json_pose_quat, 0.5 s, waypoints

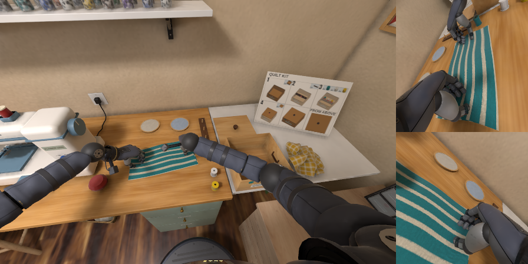R 583 -3 17, 1 1 -100, 99 12 1, 25, tips 15 25 124, 21 65 125, 4 65 125, -12 67 122, -28 69 109. L 536 231 16, 2 0 -100, -60 80 -1, 23, tips 13 -28 124, 21 -67 125, 3 -66 125, -12 -67 121, -28 -69 109. Base. Head -8 48. Camera 124 -11 658, 67 -9 -74, -14 -99 0
{"right": {"position": [0.583, -0.003, 0.017], "rotation": [0.002, 0.662, 0.750, 0.007], "gripper": 0.025, "thumb": [0.015, 0.025, 0.124], "index": [0.021, 0.065, 0.125], "middle": [0.004, 0.065, 0.125], "ring": [-0.012, 0.067, 0.122], "little": [-0.028, 0.069, 0.109]}, "left": {"position": [0.536, 0.231, 0.016], "rotation": [0.008, -0.318, 0.948, -0.004], "gripper": 0.023, "thumb": [0.013, -0.028, 0.124], "index": [0.021, -0.067, 0.125], "middle": [0.003, -0.066, 0.125], "ring": [-0.012, -0.067, 0.121], "little": [-0.028, -0.069, 0.109]}, "base": [0.000, 0.000, 0.000], "head": [-0.139, 0.836]}

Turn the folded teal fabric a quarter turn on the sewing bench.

{"right": {"position": [0.622, 0.015, 0.010], "rotation": [0.001, 0.516, 0.857, 0.007], "gripper": 0.024, "thumb": [0.015, 0.028, 0.124], "index": [0.021, 0.067, 0.125], "middle": [0.004, 0.067, 0.125], "little": [-0.028, 0.070, 0.109]}, "left": {"position": [0.456, 0.190, 0.010], "rotation": [0.003, -0.483, 0.876, -0.002], "gripper": 0.025, "thumb": [0.015, -0.027, 0.124], "index": [0.021, -0.066, 0.125], "middle": [0.004, -0.066, 0.125], "little": [-0.028, -0.068, 0.109]}}
